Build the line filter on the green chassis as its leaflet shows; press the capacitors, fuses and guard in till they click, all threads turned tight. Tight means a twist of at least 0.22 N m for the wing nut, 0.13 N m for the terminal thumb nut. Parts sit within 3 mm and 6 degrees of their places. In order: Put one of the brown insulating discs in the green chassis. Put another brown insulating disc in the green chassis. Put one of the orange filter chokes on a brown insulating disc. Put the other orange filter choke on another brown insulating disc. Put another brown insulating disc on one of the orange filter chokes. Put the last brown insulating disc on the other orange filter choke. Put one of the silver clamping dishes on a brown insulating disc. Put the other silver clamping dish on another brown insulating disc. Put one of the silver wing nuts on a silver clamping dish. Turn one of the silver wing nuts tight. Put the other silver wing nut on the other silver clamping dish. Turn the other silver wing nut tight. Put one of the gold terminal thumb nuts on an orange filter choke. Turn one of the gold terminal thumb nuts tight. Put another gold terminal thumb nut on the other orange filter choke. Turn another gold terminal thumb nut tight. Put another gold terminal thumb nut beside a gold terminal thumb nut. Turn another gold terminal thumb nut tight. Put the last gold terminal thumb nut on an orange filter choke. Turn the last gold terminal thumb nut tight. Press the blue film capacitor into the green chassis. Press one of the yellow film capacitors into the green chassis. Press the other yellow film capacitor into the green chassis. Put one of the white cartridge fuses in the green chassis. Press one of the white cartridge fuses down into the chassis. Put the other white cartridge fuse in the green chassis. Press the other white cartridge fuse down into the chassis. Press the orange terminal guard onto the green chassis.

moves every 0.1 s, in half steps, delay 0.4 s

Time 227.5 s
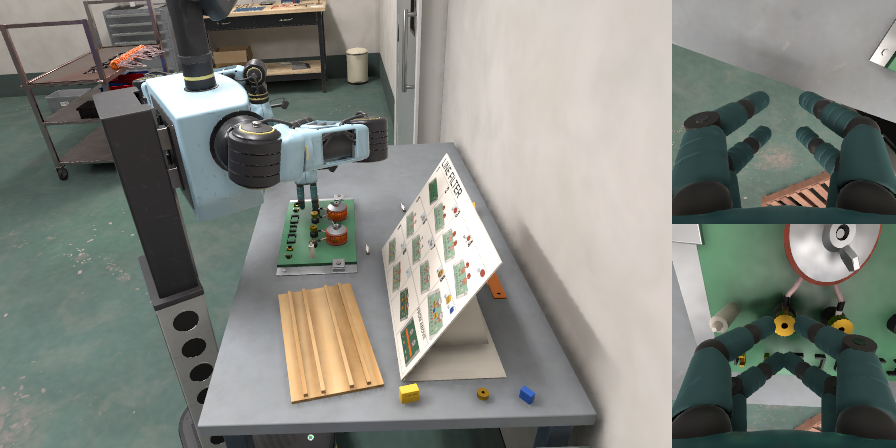C532 R476669550501600500498500400012t518487630i519515631m481504628r481495627e515596486 L440642609500600500532500405025t519520631i519480631m481480631r481520631e365594596

hold
R499498497500504500500
hold
hold
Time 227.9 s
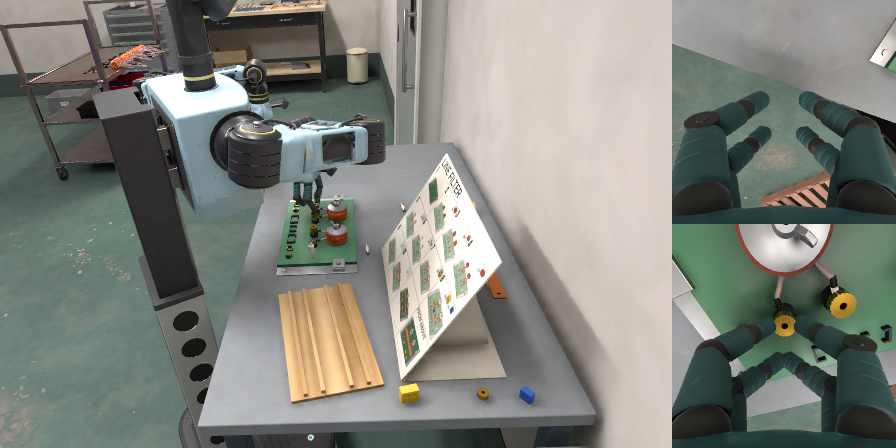C532 R476669552500600500461500408012t518487630i519515631m481504628r481495627e514598487 L440642609500600500532500405025t519520631i519480631m481480631r481520631e365594596

Rt501520490i500468482m500478485r500522485
Rt500507498i500488496m500492496r500508496
Rt500499500i500501500m500501500r500499500
Rt500497500i500503500m500503500r500497500
R499498497t500496500i500505500m500504500r500496500
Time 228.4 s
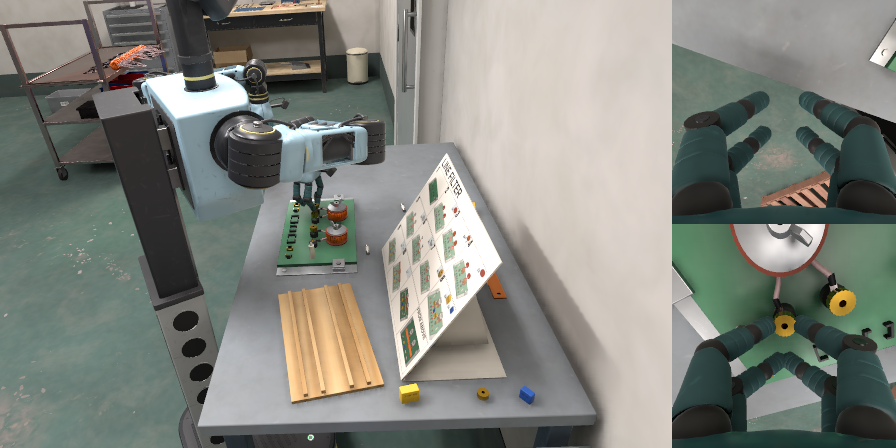C532 R476669552500600500460500408013t518486630i519515631m481505628r481495627e514598487 L440642609500600500532500405025t519520631i519480631m481480631r481520631e365594596

hold
Ri500501499m500504500r500496500
Ri500500499m500508502r500493502
R499494497t501496500i500502500m500511502r500489502
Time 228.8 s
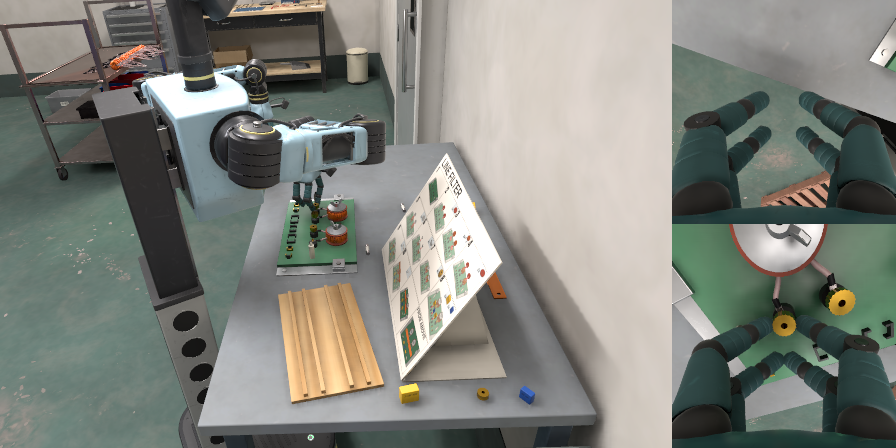C532 R476668552500600500460500408020t518483631i519519631m481508628r481492628e514598487 L440642609500600500532500405025t519520631i519480631m481480631r481520631e365594596

R499472497m500510502r500490502
R499444495i500503501m500507502r500493502
R504402486500502500500m500504501e518464490
R511374469500508500500r500498501
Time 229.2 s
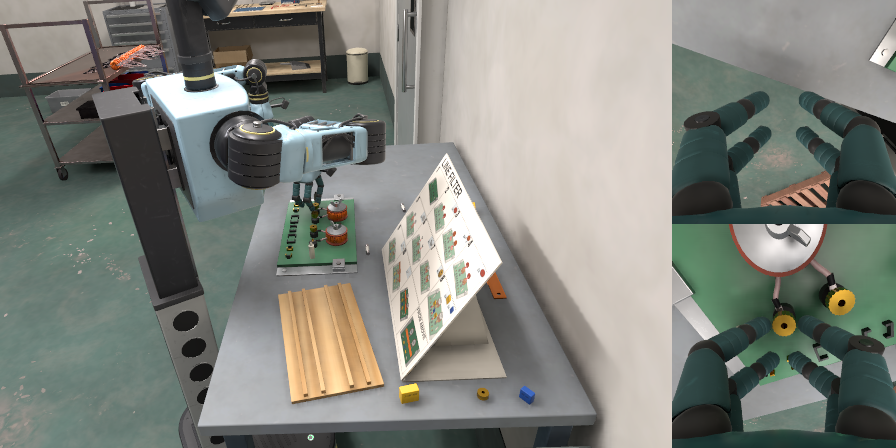C532 R476668552500600500460500408024t518480631i519520630m481515629r481485629e514598487 L440642609500600500532500405025t519520631i519480631m481480631r481520631e365594596

R529368436500516500500
R546384402500526500500m500501500r500499500
R559410372498534499500
R566432356497538501500
